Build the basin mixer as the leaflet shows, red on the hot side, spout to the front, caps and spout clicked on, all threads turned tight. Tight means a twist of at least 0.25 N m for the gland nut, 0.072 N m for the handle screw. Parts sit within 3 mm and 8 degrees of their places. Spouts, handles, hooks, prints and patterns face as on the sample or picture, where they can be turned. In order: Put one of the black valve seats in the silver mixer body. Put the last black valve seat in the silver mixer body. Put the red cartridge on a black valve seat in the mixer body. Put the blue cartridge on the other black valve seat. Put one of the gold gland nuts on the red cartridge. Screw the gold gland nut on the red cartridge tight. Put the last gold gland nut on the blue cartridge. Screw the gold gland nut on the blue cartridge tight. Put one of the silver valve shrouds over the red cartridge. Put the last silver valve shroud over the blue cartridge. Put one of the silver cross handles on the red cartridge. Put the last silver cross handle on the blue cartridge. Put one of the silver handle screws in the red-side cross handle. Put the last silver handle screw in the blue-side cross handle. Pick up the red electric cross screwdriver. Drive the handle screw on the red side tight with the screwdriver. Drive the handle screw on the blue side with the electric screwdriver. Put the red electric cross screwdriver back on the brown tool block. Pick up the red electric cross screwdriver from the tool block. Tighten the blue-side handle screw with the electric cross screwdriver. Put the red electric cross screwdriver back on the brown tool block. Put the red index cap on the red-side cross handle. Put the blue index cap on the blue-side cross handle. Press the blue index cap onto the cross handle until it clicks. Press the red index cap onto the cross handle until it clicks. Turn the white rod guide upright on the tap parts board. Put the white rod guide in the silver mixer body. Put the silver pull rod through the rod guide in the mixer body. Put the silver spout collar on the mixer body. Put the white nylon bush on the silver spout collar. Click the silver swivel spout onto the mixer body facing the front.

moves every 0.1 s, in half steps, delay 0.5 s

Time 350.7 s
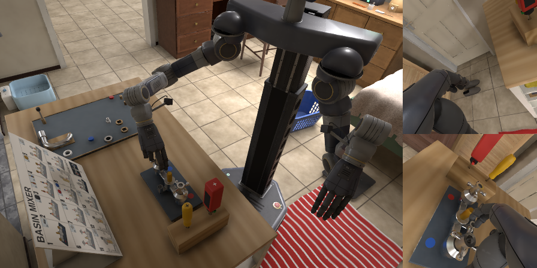C543 R467687413501600500545499411092t518490623i523601623m506593625r490540565l478539557e467660507 L596670362500600500564500577096t515512623i521394624m504394625r487393622l472396602e633686410

R500448502e497454497 L502448502e506452488
R500454502e499456496 L502454502e503456493
R502458502e499458496 L500458502e500458498
R502458502e500458498 L500460502e500460500
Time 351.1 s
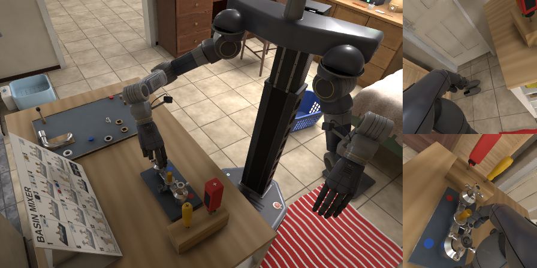C543 R467684413500600500545500411078t516500624i524593625m506593626r490540566l478539558e467656507 L596666361500600500564500577096t515512623i521394624m504394625r487393622l472396602e633683409

R500458502e499460496 L500460502e500460500
R500458502e499460496 L502458502e500460498
R502460502e500460498 L502458502e500460498
R502462502e500460498 L502462502e498460502
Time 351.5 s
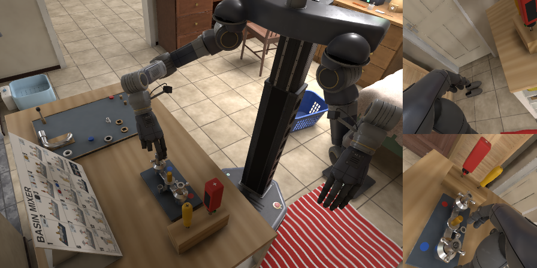C543 R467672413500600500545500411076t515501625i524592625m506593626r490540566l479539559e466644507 L596655362500600500564500577096t515512623i521394624m504394625r487393622l472396602e634670407

R500460502e500460498 L500462502e498460502
R500458502e500458498 L500458502e500460500
R500460502e500458498 L500458502e500458500
R502464502e502460498 L502462502e497462507
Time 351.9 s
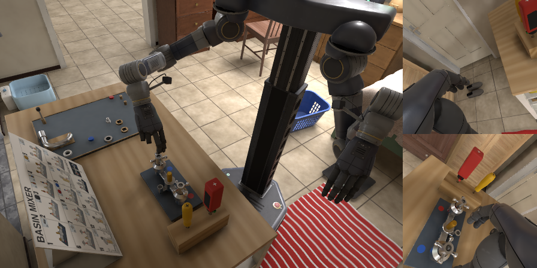C543 R467663413501600500545500411076t515501625i524592625m506593626r490540566l479539559e466635507 L596645362500600500564500577096t515512623i521394624m504394625r487393622l472396602e634661407

R503472503e504466499 L502472502e493468516
R501484504 L500486502e494482512
L501496504
hold
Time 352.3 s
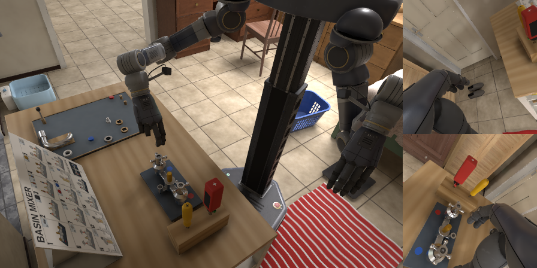C543 R467654413500600500545500411076t515501625i524592625m506593626r490540566l479539559e466626507 L596637362500600500564500577096t515512623i521394624m504394625r487393622l472396602e634653408

hold
hold
R504494501t500499500
R505480497t500503500i500495500m500495500
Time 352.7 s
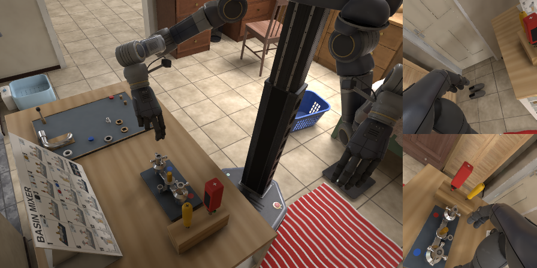C543 R467650413500600500545500411076t515501625i524592625m506593626r490540566l479539559e467622507 L596632361500600500564500577096t515512623i521394624m504394625r487393622l472396602e633648410

R510468490t500507500
R526466472500498500500t500505500i500495500m500495500
R544472451500496500500t500503500i500496500m500495500
R559480433500496502500t500503500
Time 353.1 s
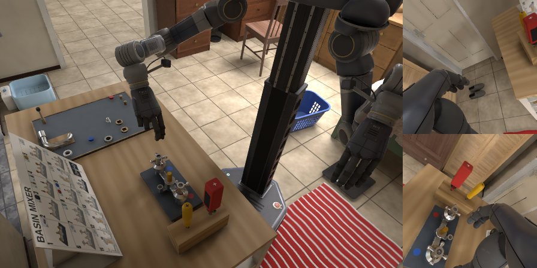C543 R467650413501600500545500411076t515501625i524592625m506593626r490540566l479539559e467622507 L596632362500600500564500577096t515512623i521394624m504394625r487393622l472396602e633648410

R569490423500496502500e495478425
R574496420500496500500t500507500i500496500m500497499r500500499e501478422
R572498420500494500500t500501500i500499500m500500499r499500500e510482418
R572498420498494500500t500506500i500497500m500497500r500500499e518482416
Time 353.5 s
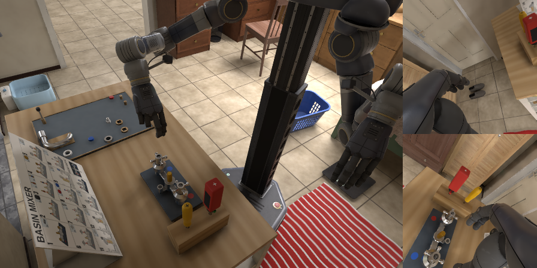C543 R470644410500600500545500411067t515506625i524587625m506588626r490540566l479539559e465619503 L596632362500600500564500577096t515512623i521394624m504394625r487393622l472396602e633648410

R572498420498496500500t500498500i500502500m500501501r500500501e522480417
R572502420498496500500e530482415
R570506421498494500500i500502500m500502500e537482418
R564512428
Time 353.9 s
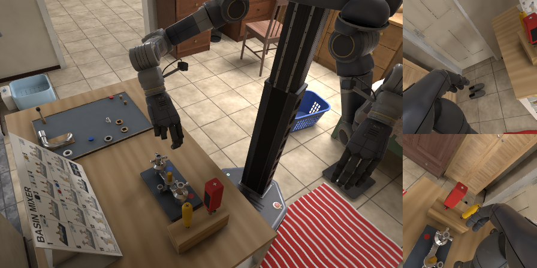C543 R485642391500600501549501413057t515511625i524583625m506583625r490540566l479539559e465614483 L596632362500600500564500577096t515512623i521394624m504394625r487393622l472396602e633648410

R554518441500496500500
R536528461
R518534482
R505524497
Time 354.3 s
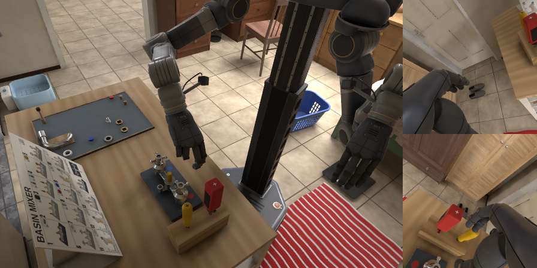C543 R499642375500600501552501415058t515511625i524584625m506583626r490540566l479539559e469611469 L596632362500600500564500577096t515512623i521394624m504394625r487393622l472396602e633649410

hold
hold
hold
hold
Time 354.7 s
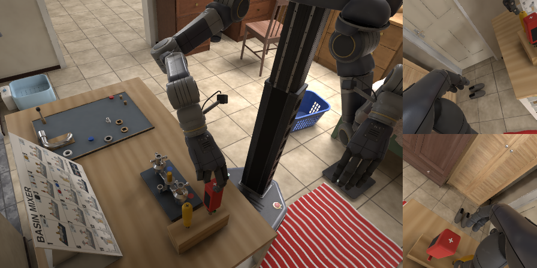C543 R511648361500600501554501416060t515509625i524584625m506584625r490540566l479539559e479609455 L597632361500600500564500577096t515512623i521394624m504394625r487393622l472396602e633648410

hold
hold
R499498504
hold
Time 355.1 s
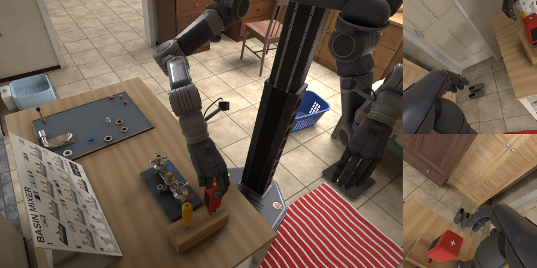C543 R511650361500600501554501416060t515509625i524584625m506584625r490540566l479539559e479610455 L596632362500600500564500577096t515512623i521394624m504394625r487393622l472396602e633648410

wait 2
R507514511
R514532515498498500500
R514544515
R511546512e504522509
R506540509500498500500e503514505
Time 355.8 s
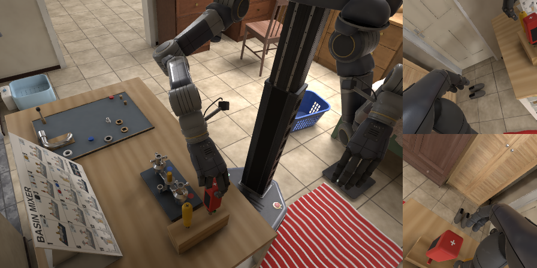C543 R511650361500600501554501416060t515509625i524584625m506584625r490540566l479539559e479610456 L596632362500600500564500577096t515512623i521394624m504394625r487393622l472396602e633648410

R501528504
R500514502
hold
R501498504
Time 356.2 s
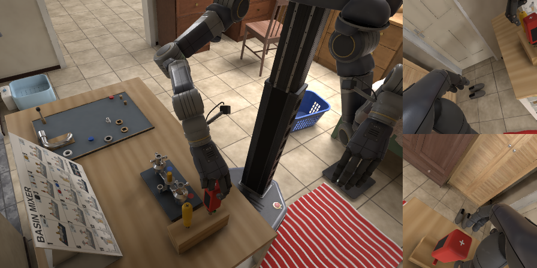C543 R514657363500600500555500417060t515509625i524584625m506584625r490540566l479539559e479615458 L596632362500600500564500577096t515512623i521394624m504394625r487393622l472396602e633648410

Rt500503500i500496500m500496500
Rt500504500i500495500m500495500
Ri500495500m500495500
Rt500504500i500495500m500495500
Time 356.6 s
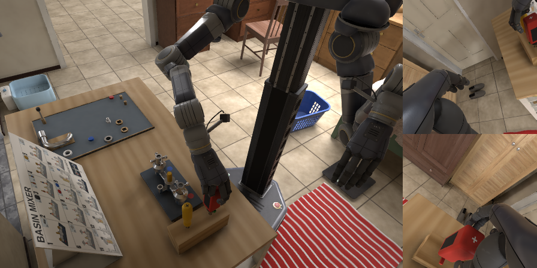C543 R514663363499600500556500417060t515509625i524584625m506584625r490540566l479539559e480617458 L596632361500600500564500577096t515512623i521394624m504394625r487393622l472396602e633648409

Rt500504500i500495500m500495500
Rt500504500i500495500m500495500
Rt500504500i500495500m500495500
Rt500504500i500495500m500495500
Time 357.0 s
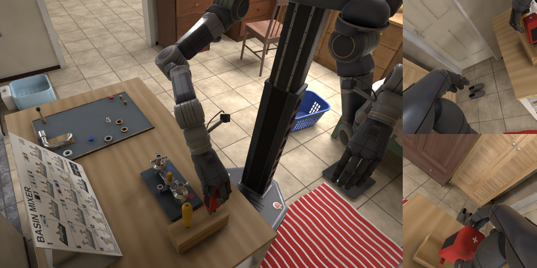C543 R514663363499600500556500417052t515512625i524580625m506580625r490540566l479539559e480617459 L596632362500600500564500577096t515512623i521394624m504394625r487393622l472396602e633649410

Rt500505500i500495500m500495500
Rt500507499m500497499r500500499
Rt502524494i499490497m500490496r500500497l500500498
Rt504538487i498482495m500483493
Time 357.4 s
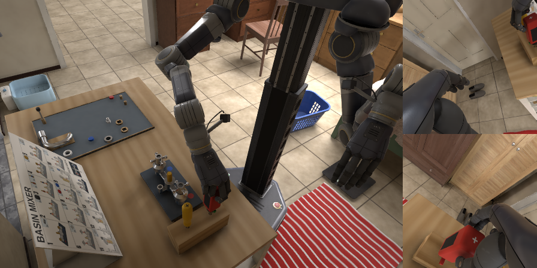C543 R514663363500600500556500417042t515517625i524574626m506574625r490540566l479539559e480617459 L596632361500600500564500577096t515512623i521394624m504394625r487393622l472396602e633649410

Rt504542484i498479493m499481492r500500497l501500497
Rt504542484i497477493m499479492r500500497
Rr500500497l501501498
Rr500500497l500500498
Rt504542483r500500497l500500498
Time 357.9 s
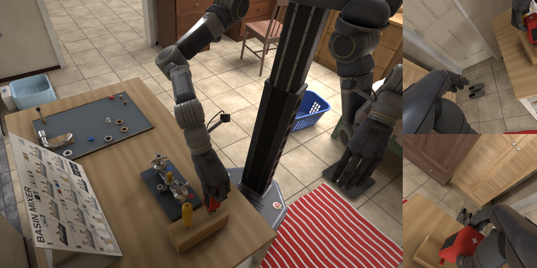C543 R514663363499600500556500417037t515520624i524571625m506571625r490540565l479539558e480617459 L596632361500600500564500577096t515512623i521394624m504394625r487393622l472396602e633649410

R500496502
R500482502r500501497l500501498
R500462502
R499440504
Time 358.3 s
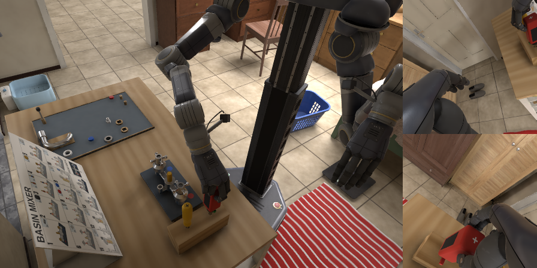C543 R514663363500600500556500417035t515521625i523571625m506571625r490540562l479539556e480617459 L596632361500600500564500577096t515512623i521394624m504394625r487393622l472396602e633649410

R499424506500502500500m500478491r499501499l500501499
R496412509500508498500e483462496
R489410515500516498500e476460503
R476426528500526500500r500501499l500501499e471472519
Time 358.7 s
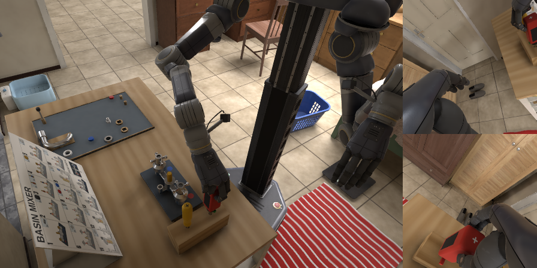C543 R514661363500600500556500417035t515521624i523571625m506571625r490540558l479540553e479615458 L596632361500600500564500577096t515512623i521394624m504394625r487393622l472396602e633649410

R466448538500534500500e469486534
R459468546500538500500e468494542
R458480548500538500500
R457486547500538498500
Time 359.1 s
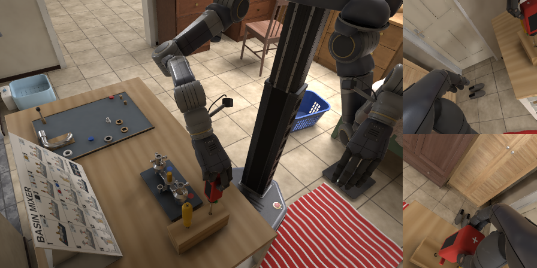C543 R514647364500600500554500416035t515521624i523571625m507571625r490541557l478541552e477610458 L596632361500600500564500577096t515512623i521394624m504394625r487393622l472396602e633648410

R461488546500538498500
R461488546502538500500
R463488543502538500500
R463488543500538500500e487496532
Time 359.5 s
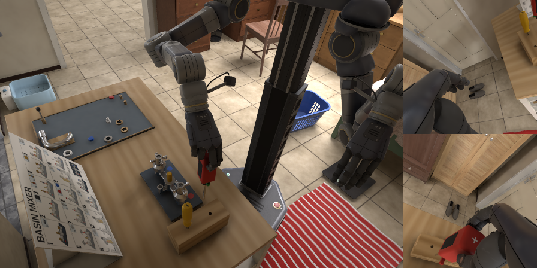C543 R506635372500600500529500404035t515521625i523571625m507571625r490542556l478542551e469607467 L596632361500600500564500577096t515512623i521394624m504394625r487393622l472396602e633648410

R463488543500538500500e487496532
R461488544502538500500e490498527
R463488543502538500500e491500525
R463486543500538500500e493498522
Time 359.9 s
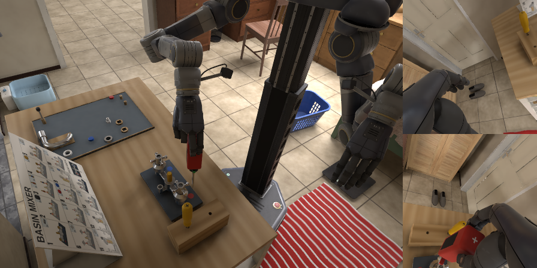C543 R498633380501600499504499400035t515521625i523571625m507571625r490542556l478542551e466608474 L596632362500600500564500577096t515512623i521394624m504394625r487393622l472396602e633648410

R461488544500538500500e493498524
R461488546502538500500e493498522
R461490546502538500500e494498520
R457492547500538500500e495500524
